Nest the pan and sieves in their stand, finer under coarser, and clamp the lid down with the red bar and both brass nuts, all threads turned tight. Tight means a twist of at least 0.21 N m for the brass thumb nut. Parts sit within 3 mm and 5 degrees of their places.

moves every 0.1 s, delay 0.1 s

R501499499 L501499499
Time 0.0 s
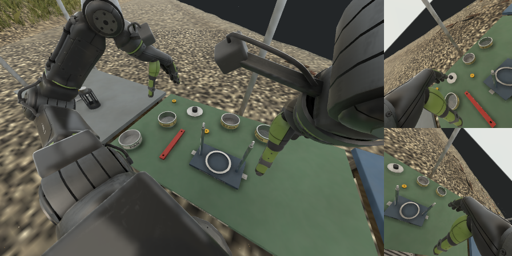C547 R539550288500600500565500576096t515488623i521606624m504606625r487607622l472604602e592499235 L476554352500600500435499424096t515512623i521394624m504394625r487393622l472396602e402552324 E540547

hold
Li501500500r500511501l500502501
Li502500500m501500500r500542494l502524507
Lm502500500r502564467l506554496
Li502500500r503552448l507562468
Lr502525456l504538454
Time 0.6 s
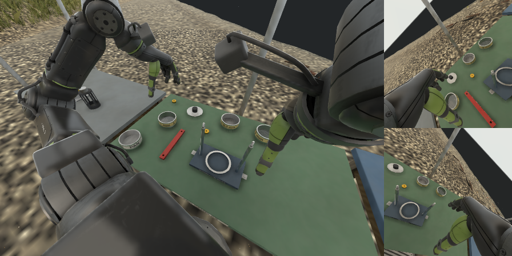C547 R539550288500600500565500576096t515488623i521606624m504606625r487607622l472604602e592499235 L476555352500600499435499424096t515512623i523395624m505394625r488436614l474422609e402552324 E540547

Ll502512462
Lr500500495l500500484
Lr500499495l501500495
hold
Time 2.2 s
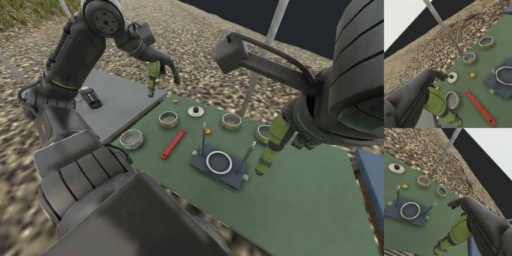C547 R539550288500600500565500576096t515488623i524605624m506606625r490540567l479539560e591499236 L476554352499600500435499424096t515512623i524395624m506394625r490460566l479461560e401552324 E540547

B501530558
B502534566
B501536570
B501536571
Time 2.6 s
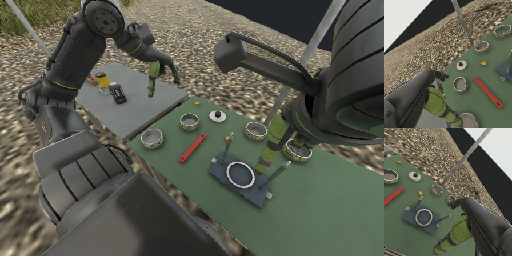C547 R539550288500600500565500576096t515488623i524605624m506606625r490540566l479539560e591499236 L476555352500600499435499424096t515512623i524395624m506394625r490460566l479461560e401553324 E540547

B501535569
B501531563
B501526552
B501520540
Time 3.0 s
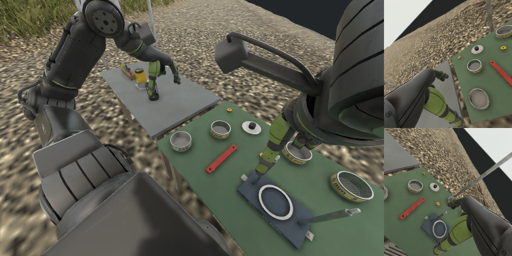C547 R539550288500600500565500576096t515488623i524605624m506606625r490540566l479539560e592499235 L476555352500600499435499424096t515512623i524395624m506394625r490460566l479461560e402552323 E540547

B501512524
B500504510
hold
hold
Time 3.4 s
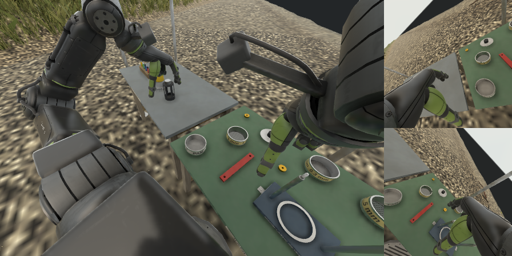C547 R539550287500600500565500576096t515488623i524605624m506606625r490540566l479539560e593499234 L477555352500600499435500424096t515512623i524395624m506394625r490460566l479461560e403552323 E540547

hold
hold
hold
hold
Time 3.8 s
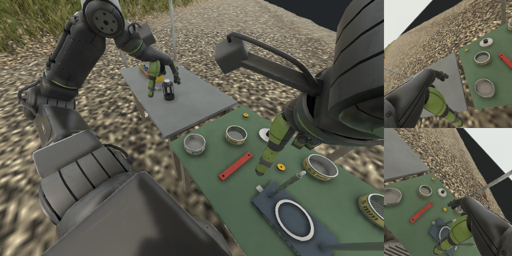C547 R539550288500600500565500576096t515488623i524605624m506606625r490540566l479539560e592499236 L476554352500600500435499424096t515512623i524395624m506394625r490460566l479461560e402553324 E540547

hold
hold
E491501
E469503
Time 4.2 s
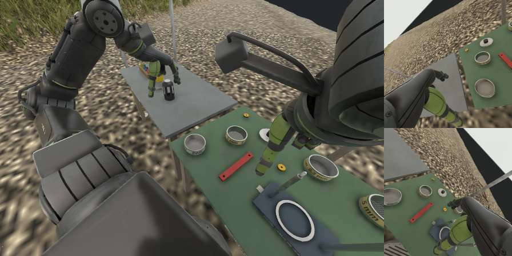C547 R539550288500600500565500576096t515488623i524605624m506606625r490540566l479539560e592499235 L476554352500600500435499424096t515512623i524395624m506394625r490460566l479461560e402552324 E540547

E436505
E403508
E376511
E360512
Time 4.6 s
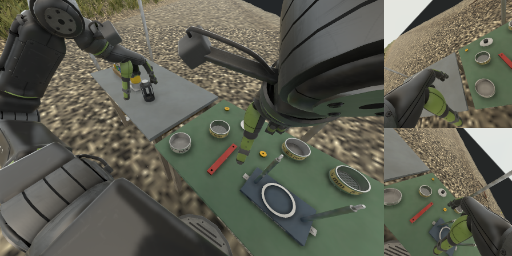C548 R526550295500600500547500588096t515488623i524605624m506606625r490540566l479539560e589498256 L451554345500600499453499412096t515512623i524395624m506394625r490460566l479461560e384552301 E527548

E357512
E368511
E391510
E423507
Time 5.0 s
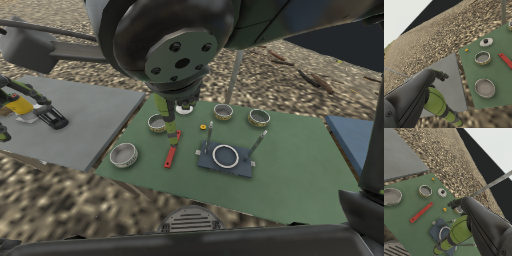C551 R485549300500600500489500599096t515488623i524605624m506606625r490540566l479539560e560497303 L395553299500600499511499401096t515512623i524395624m506394625r490460566l479461560e365551225 E493551

hold
hold
hold
hold
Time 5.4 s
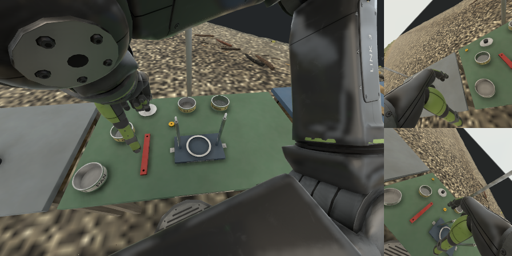C552 R468548295500600500464500593096t515488623i524605624m506606625r490540566l479539560e539497317 L382553270500600499536499407096t515512623i524395624m506394625r490460566l479461560e372551191 E478552

L501499500
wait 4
L500500501500501499500
L499501502501501499500
L498502503501502498500
